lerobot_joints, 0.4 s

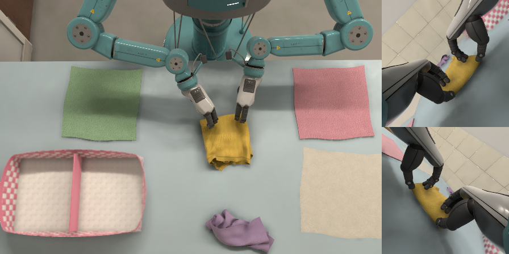R joints 68 36 -88 115 5 -53 70, 519 -31 822, 32 19 -93, 80 47 37, 24, tips 15 27 124, 21 66 125, 4 66 125. L joints 66 35 -90 122 -4 -79 85, 501 71 821, 37 -6 -93, -91 16 -38, 24, tips 15 -27 124, 21 -66 125, 4 -67 125. Torso joints 241. Base. Camera 843 -85 2042, -23 0 -97, 0 100 0
{"right_j1.pos": 68.1, "right_j2.pos": 36.5, "right_j3.pos": -87.7, "right_j4.pos": 115.2, "right_j5.pos": 5.2, "right_j6.pos": -53.2, "right_j7.pos": 70.0, "right_grip.pos": 25, "right_thumb_x.pos": 15.2, "right_thumb_y.pos": 27.3, "right_thumb_z.pos": 124.4, "right_index_x.pos": 21.4, "right_index_y.pos": 66.4, "right_index_z.pos": 125.0, "right_middle_x.pos": 3.9, "right_middle_y.pos": 66.2, "right_middle_z.pos": 125.4, "left_j1.pos": 65.5, "left_j2.pos": 35.4, "left_j3.pos": -90.2, "left_j4.pos": 122.4, "left_j5.pos": -4.2, "left_j6.pos": -78.6, "left_j7.pos": 85.1, "left_grip.pos": 25, "left_thumb_x.pos": 15.2, "left_thumb_y.pos": -27.0, "left_thumb_z.pos": 124.3, "left_index_x.pos": 21.0, "left_index_y.pos": -66.3, "left_index_z.pos": 125.1, "left_middle_x.pos": 4.0, "left_middle_y.pos": -66.6, "left_middle_z.pos": 125.4, "t1.pos": 241.0, "forward.pos": 0.0, "left.pos": 0.0, "turn_left.pos": 0.0}

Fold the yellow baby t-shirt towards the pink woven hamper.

{"right_j1.pos": 66.1, "right_j2.pos": 35.5, "right_j3.pos": -87.8, "right_j4.pos": 112.4, "right_j5.pos": 3.0, "right_j6.pos": -51.3, "right_j7.pos": 70.4, "right_grip.pos": 25, "right_thumb_x.pos": 15.3, "right_thumb_y.pos": 26.8, "right_thumb_z.pos": 124.2, "right_index_x.pos": 21.2, "right_index_y.pos": 66.8, "right_index_z.pos": 125.1, "right_middle_x.pos": 3.9, "right_middle_y.pos": 66.5, "right_middle_z.pos": 125.5, "left_j1.pos": 63.9, "left_j2.pos": 34.8, "left_j3.pos": -90.6, "left_j4.pos": 119.5, "left_j5.pos": -6.1, "left_j6.pos": -76.2, "left_j7.pos": 85.8, "left_grip.pos": 26, "left_thumb_x.pos": 15.7, "left_thumb_y.pos": -27.2, "left_thumb_z.pos": 124.3, "left_index_x.pos": 21.0, "left_index_y.pos": -66.4, "left_index_z.pos": 125.1, "left_middle_x.pos": 3.6, "left_middle_y.pos": -66.7, "left_middle_z.pos": 125.3, "t1.pos": 240.9, "forward.pos": 0.0, "left.pos": -0.1, "turn_left.pos": 0.0}
